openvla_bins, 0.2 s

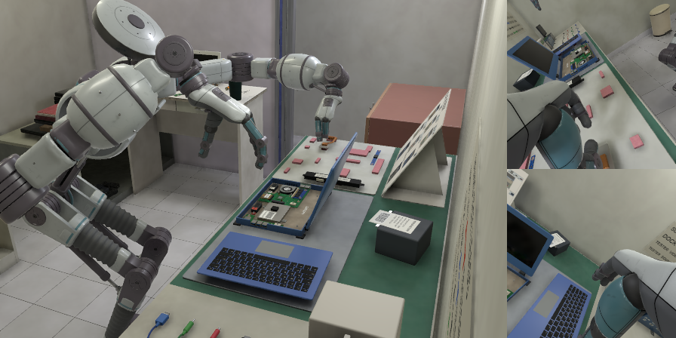R -50 -33 1144, 2 91 41, 94 12 -32, 119, tips 21 -14 152, 30 130 154, 6 130 155. L 266 -114 1925, 1 91 41, 31 -39 87, 12, tips 24 -35 133, 26 -80 136, 9 -54 93. Base. Camera 754, -1 -91 -41

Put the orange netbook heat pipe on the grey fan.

128 128 128 128 128 128 255 128 128 128 128 128 128 128 128 128 135 126 147 128 128 128 26 128 128 128 128 128 128 128 128 128 128 128 128
